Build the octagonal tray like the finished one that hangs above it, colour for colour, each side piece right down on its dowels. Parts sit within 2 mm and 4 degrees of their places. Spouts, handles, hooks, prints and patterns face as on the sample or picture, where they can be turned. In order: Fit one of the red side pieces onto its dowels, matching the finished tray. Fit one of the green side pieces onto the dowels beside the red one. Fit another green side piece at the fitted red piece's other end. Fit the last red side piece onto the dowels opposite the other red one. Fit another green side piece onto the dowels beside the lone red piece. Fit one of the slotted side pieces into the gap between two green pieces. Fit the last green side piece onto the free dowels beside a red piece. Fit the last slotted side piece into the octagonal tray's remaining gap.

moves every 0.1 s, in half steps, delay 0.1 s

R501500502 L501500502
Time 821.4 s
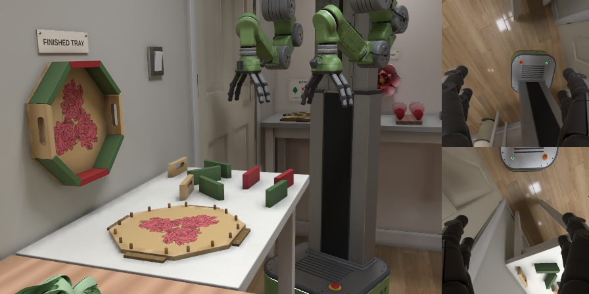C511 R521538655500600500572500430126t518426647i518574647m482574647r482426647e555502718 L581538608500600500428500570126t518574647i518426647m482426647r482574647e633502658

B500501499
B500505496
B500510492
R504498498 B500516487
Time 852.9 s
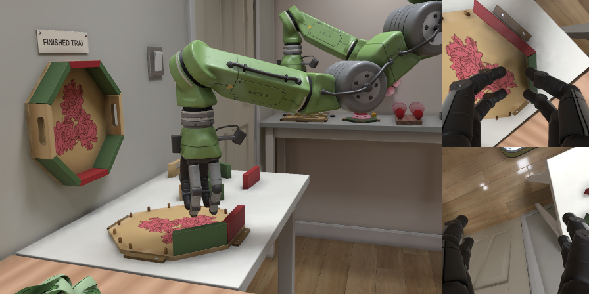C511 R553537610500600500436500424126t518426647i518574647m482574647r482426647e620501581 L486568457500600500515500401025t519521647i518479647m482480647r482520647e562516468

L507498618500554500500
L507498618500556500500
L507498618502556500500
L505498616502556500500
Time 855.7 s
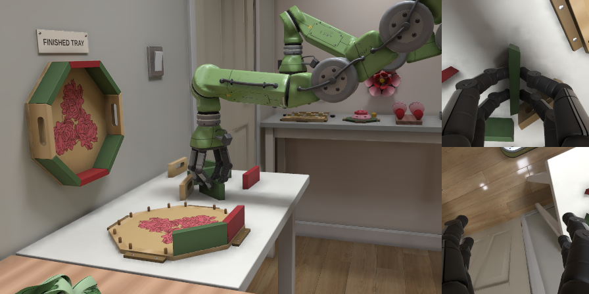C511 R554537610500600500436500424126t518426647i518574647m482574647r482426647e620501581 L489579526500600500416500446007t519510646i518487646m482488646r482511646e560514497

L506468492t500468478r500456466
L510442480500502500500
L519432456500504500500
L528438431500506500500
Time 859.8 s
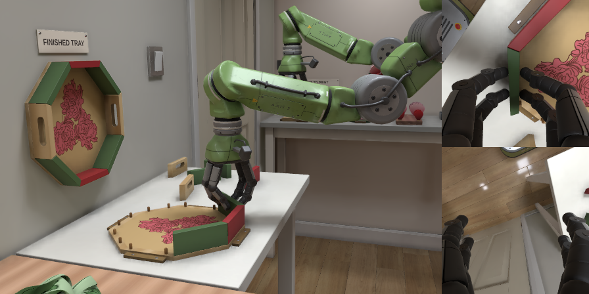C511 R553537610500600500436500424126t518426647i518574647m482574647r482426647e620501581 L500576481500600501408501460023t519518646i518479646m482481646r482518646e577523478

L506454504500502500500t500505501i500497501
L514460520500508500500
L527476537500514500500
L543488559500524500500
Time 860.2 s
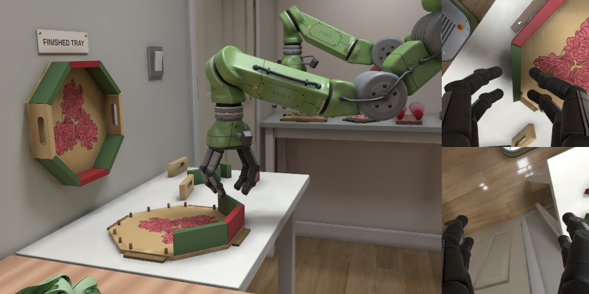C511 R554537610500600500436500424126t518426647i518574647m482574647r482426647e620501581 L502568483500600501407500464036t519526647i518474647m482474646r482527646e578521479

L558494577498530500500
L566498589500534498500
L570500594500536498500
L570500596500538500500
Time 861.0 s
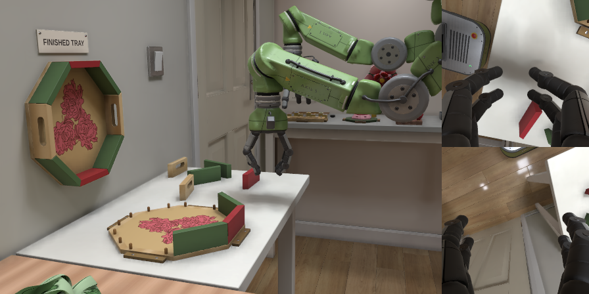C511 R554537610500600500436500424126t518426647i518574647m482574647r482426647e620501581 L528567519500600499401500512036t519526647i518474647m482474646r482527646e595524486

L566500591502536500500
L558502577502530500500
L543504559502524498500
L527506537502514498500
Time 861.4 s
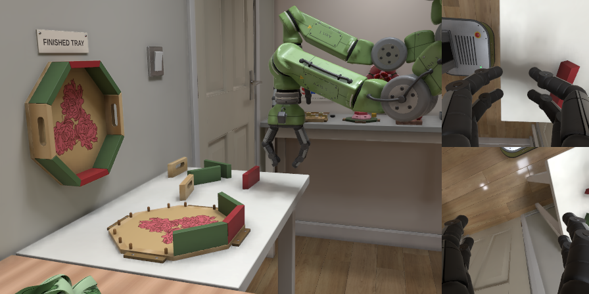C511 R554537610500600500436500424126t518426647i518574647m482574647r482426647e620501581 L541568537499600500406499535036t519526647i518474647m482474646r482527646e598524488

L514506518500508498500
L506504504500502500500
hold
hold
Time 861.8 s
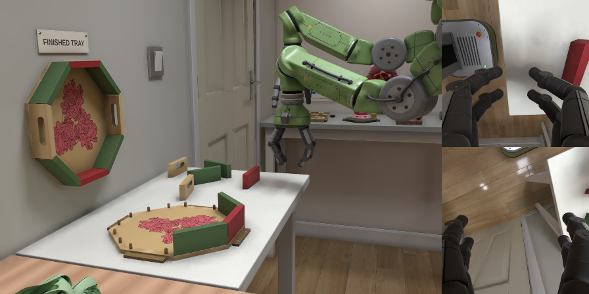C511 R554537610500600500436500424126t518426647i518574647m482574647r482426647e620501581 L543569540500600499408500540036t519526647i518474647m482474646r482527646e598524489

hold
L500500500
B503500500
B513500500
B526500500
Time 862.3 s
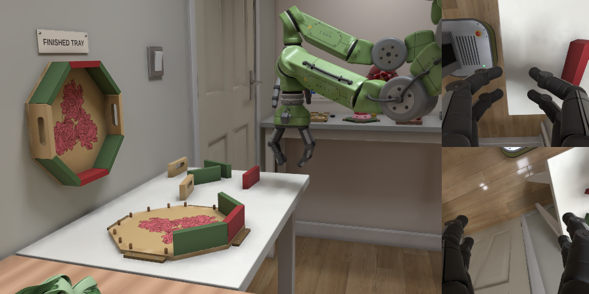C511 R553537610500600500436500424126t518426647i518574647m482574647r482426647e618501582 L543569541500600500408500540036t519526647i518474647m482474646r482527646e596524490

B538500500
B545500500
B546500500
B541500500
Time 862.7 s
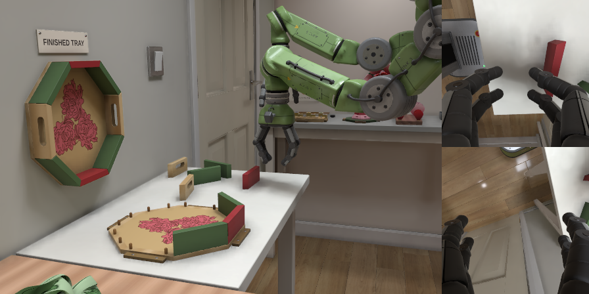C511 R538537616500600500435500424126t518426647i518574647m482574647r482426647e602501587 L527569546500600500408500540036t519526647i518474647m482474646r482527646e580524496

B531500500
B517500500
hold
hold
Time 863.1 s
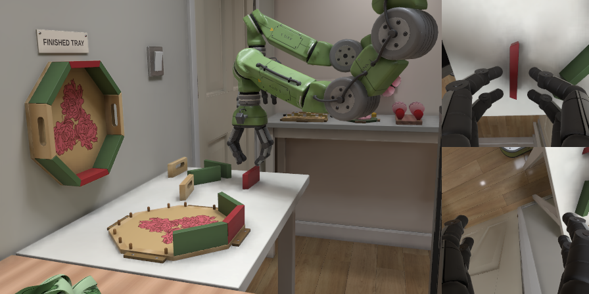C511 R526538620500600500436500424126t518426647i518574647m482574647r482426647e595501590 L516569551500600499408501540036t519526647i518474647m482474646r482527646e572524498

hold
hold
hold
hold
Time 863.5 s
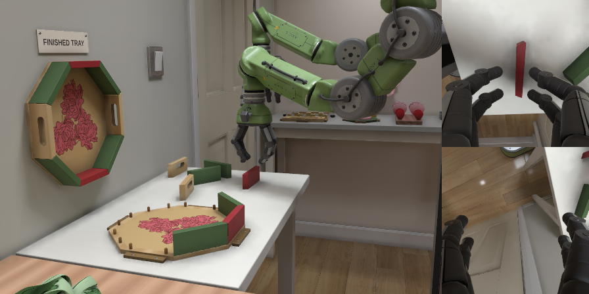C511 R529537619500600500435500424126t518426647i518574647m482574647r482426647e594501590 L518569550500600500408500540036t519526647i518474647m482474646r482527646e572524499

hold
hold
hold
hold
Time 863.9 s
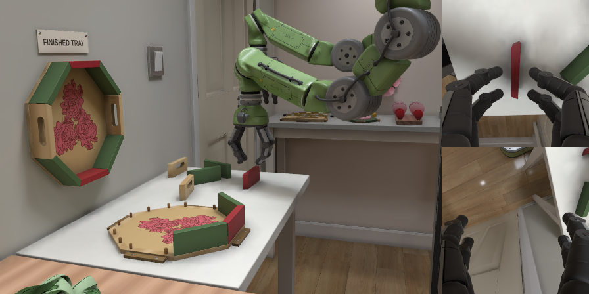C511 R528537620500600500436500424126t518426647i518574647m482574647r482426647e594501590 L517569550500600500408500540036t519526647i518474647m482474646r482527646e572524499

L500504498t500497500i500504500m500502501r500498501
L496512500t500495500i500506500m500504501r500496501
L496524500t500495500i500506499m500505500r500496500
L500534498t500495500i500506500m500506500r500494500
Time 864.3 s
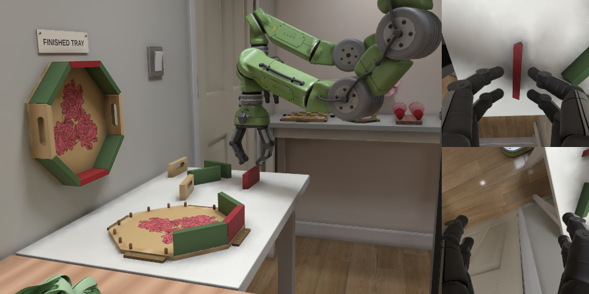C511 R528538620500600500436500424126t518426647i518574647m482574647r482426647e594501590 L517571550500600499408500540028t519522647i518478647m482477647r482524647e572525499

L502540496t500495500i500506500m500506500r500494500
L504538498t500495500i500505500m500506500r500495500
L502528500t500495500i500506500m500506500r500494500
L502516500t500495500i500506500m500506500r500495500
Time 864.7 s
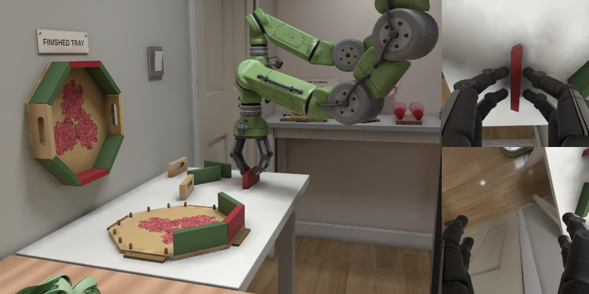C511 R528537620500600500436500424126t518426647i518574647m482574647r482426647e594501590 L517579550500600499408500540015t519516647i518485647m482483647r482518647e572527498

Lt500495500i500506500m500506500r500495500
Lt500500499i500501500m500506500r500494500
Lt500498499i500504498m500503498r500498499
L502500498t500485493i500522489m500521489r500480490
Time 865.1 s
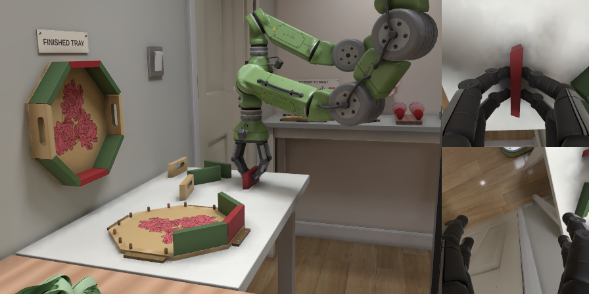C511 R528537620500600500436500424126t518426647i518574647m482574647r482426647e594501590 L517580550500600500408500540011t519514647i518487647m482487648r482514648e573527498

L502494498t500472485i500539476m500537476r500463477
L500482498t500464477i500547463m500546464r500454465
L494460494
L486442484
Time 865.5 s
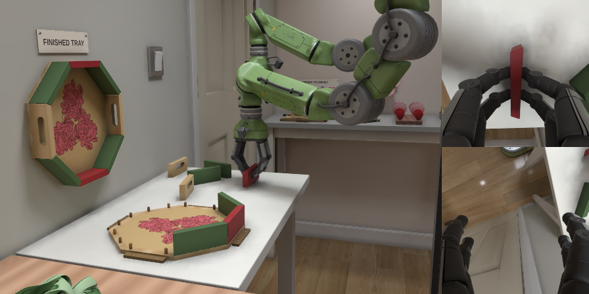C511 R528537620500600500436500424126t518426647i518574647m482574647r482426647e594501590 L516575549500600500408500540007t519512646i518489646m482489646r482512646e572526498

L469436467t500466478
L449442449
L432462434500498500500
L420478426
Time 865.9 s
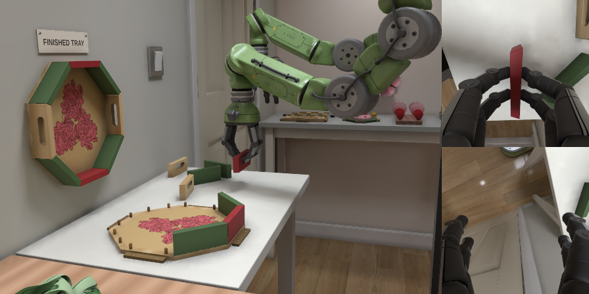C511 R528537620500600500436500424126t518426647i518574647m482574647r482426647e594501590 L506565540500600500408500539007t519512646i518489646m482489646r482512646e568522498

L416492420500498500500
L414496418498496500500
L416498418
L416498420
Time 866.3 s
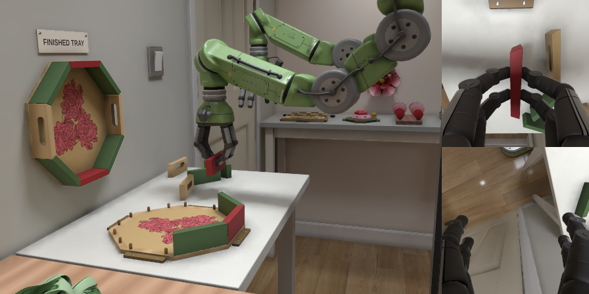C511 R528537620500600500436500424126t518426647i518574647m482574647r482426647e594501590 L489564524501600500407501538007t519512646i518489646m482489646r482512646e558519497

L416498420500498502500
L414498420
L414498420498498502500
L416498420498498502500
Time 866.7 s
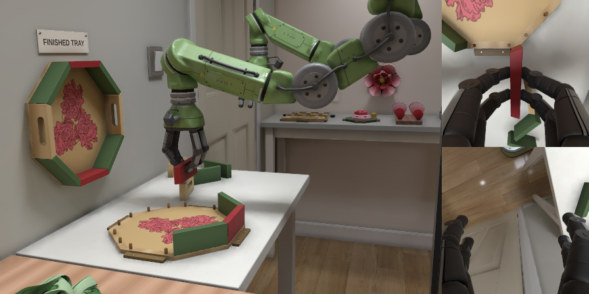C511 R528537620500600500436500424126t518426647i518574647m482574647r482426647e594501590 L471564507501600500407501536007t519512646i518489646m482489646r482512646e545515494

L416498420500496502500
L416500420
L416506422
L420514426498498502500
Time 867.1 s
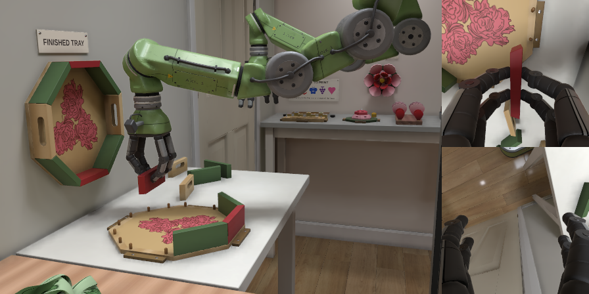C511 R528537620500600500436500424126t518426647i518574647m482574647r482426647e594501590 L453565490501600501406501535007t519512646i518489646m482489646r482512646e529508488

L431526436
L447534451
L467528471500498504500
L486514486
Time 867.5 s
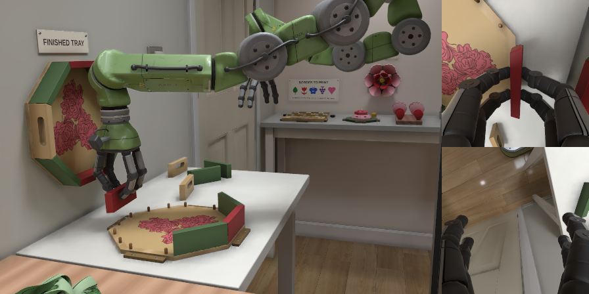C511 R528537619500600500436500424126t518426647i518574647m482574647r482426647e594501590 L441571479501600500406501534007t519512646i518489646m482489646r482512646e517499483

L498504498
hold
hold
L502498502
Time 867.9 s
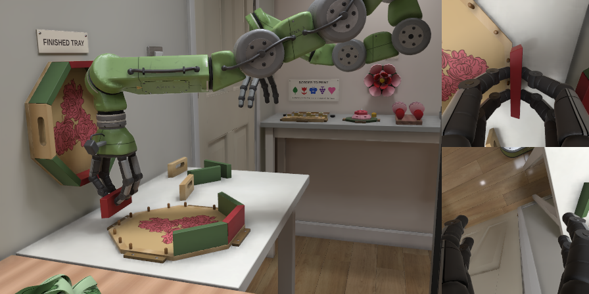C511 R528537619500600500436500424126t518426647i518574647m482574647r482426647e594501590 L440572479500600500406500533007t519512646i518489646m482489646r482512646e517499483

hold
hold
L506500500
L512504498498500500500
L516506498498502500500
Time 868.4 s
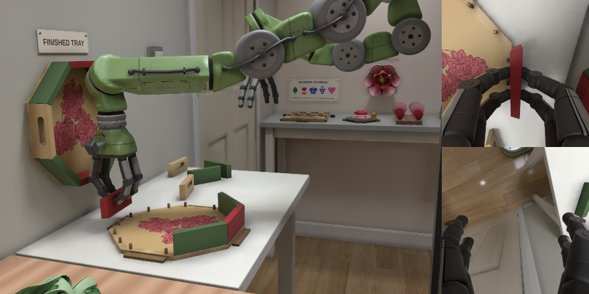C511 R528537619500600500436500424126t518426647i518574647m482574647r482426647e594501590 L441573478500600499406500533007t519512646i518489646m482489646r482512646e518500483

L516506500498502500500
L516508500
L512508498
L510508498
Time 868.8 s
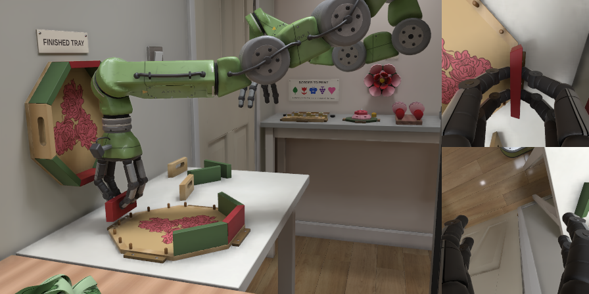C511 R528537620500600500436500424126t518426647i518574647m482574647r482426647e594501590 L443575478500600499406501534007t519512646i518489646m482489646r482512646e520503483

L504508500
L502512502
L502516502
L504528500
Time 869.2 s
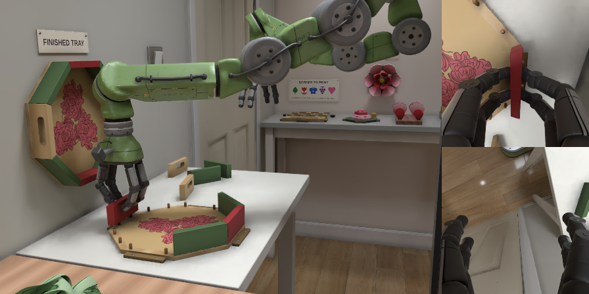C511 R528537620500600500436500424126t518426647i518574647m482574647r482426647e594501590 L444576478500600499406500534007t519512646i518489646m482489646r482512646e520503483

L504536500
L504530500500500498500
hold
hold
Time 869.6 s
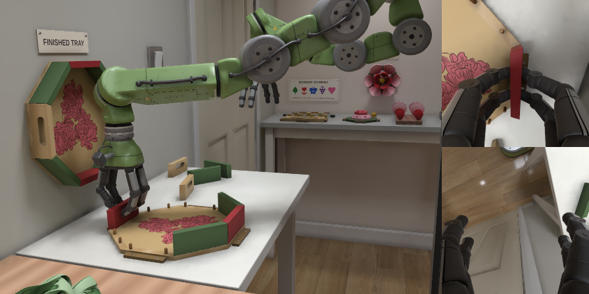C511 R528537620500600500436500424126t518426647i518574647m482574647r482426647e594501590 L444578478500600498406501534007t519511646i518489646m482489646r482512645e519502483

L504516500t500474485i500538476m500537476r500464477
L504510500t500491496i500515494m500514494r500486494
L504506500t500501500i500500501m500500501r500500501
L504504500t500501500i500499500m500499500r500501500
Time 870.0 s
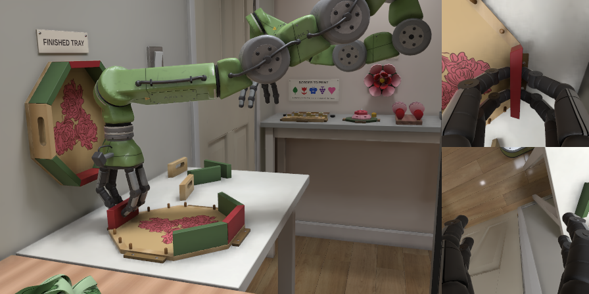C511 R528538620500600500436500424126t518426647i518574647m482574647r482426647e594501590 L444578478500600498406501534009t519513646i518487647m482487646r482513646e519502483

L504502500t500502500i500499500r500501500
L504498500t500502500i500499499m500499499r500502499
L504490500t500506500i500494500m500494500r500506500
L504480500t500507500i500492499m500492500r500508500
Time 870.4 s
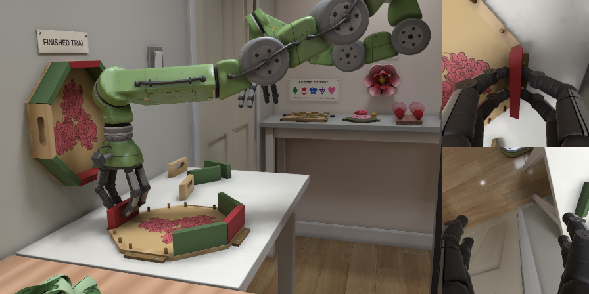C511 R528537620500600500435500424126t518426647i518574647m482574647r482426647e594501590 L444577478501600499406501534019t519518646i518483647m482483646r482517646e520503483

L504462502t500505500i500494500r500505501
L506450506500502500500m500497500
L512454520500506500500
L523468539500510500500
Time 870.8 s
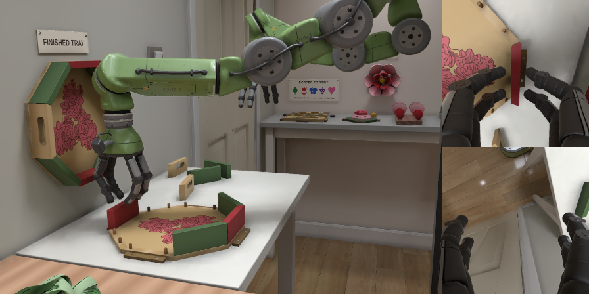C511 R528537619500600500435500424126t518426647i518574647m482574647r482426647e594501590 L444569479500600499407501536026t519521646i518479646m482479646r482521647e522503484

L536484565500516500500
L546492587500520500500
L552498599500524498500
L554498603500526498500
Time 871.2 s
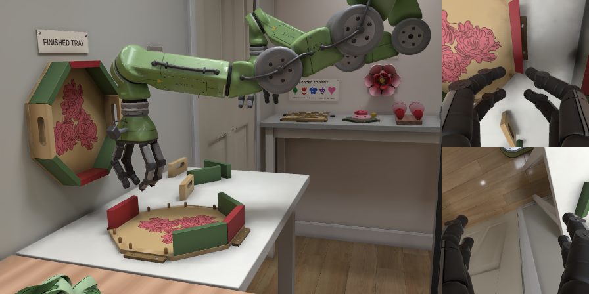C511 R528537620500600500436500424126t518426647i518574647m482574647r482426647e594501590 L454567499500600498414501551026t519521646i518479646m482479646r482521647e530509491

L556500605502526500500
L556500605502524500500
L554500603502524498500
L554500605502526498500
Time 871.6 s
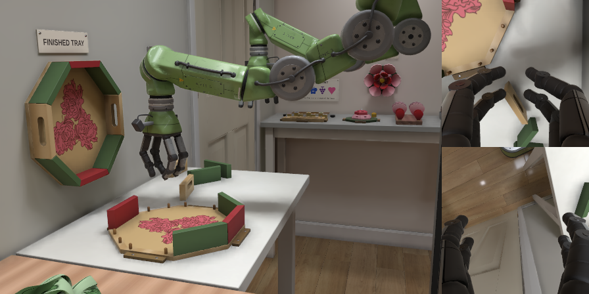C511 R528537620500600500436500424126t518426647i518574647m482574647r482426647e594501590 L464567518500600499423501563026t519521646i518479646m482479646r482521647e539513499

L554500605502526500500
L556500603502526500500
L554498603502524500500
L552498601502524498500
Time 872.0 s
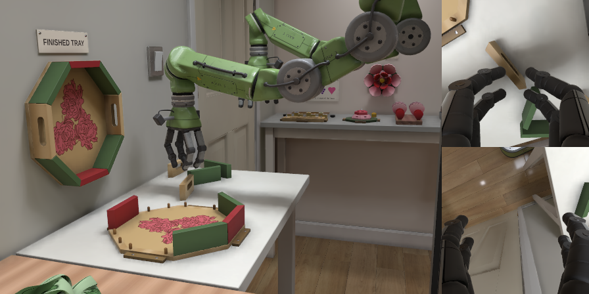C511 R528537620500600500436500424126t518426647i518574647m482574647r482426647e594501590 L475568540499600499436500577026t519521646i518479646m482479646r482521647e544514506

L548504591502522498500
L542510577502520500500
L529516553502514500500
L519516532502508500500
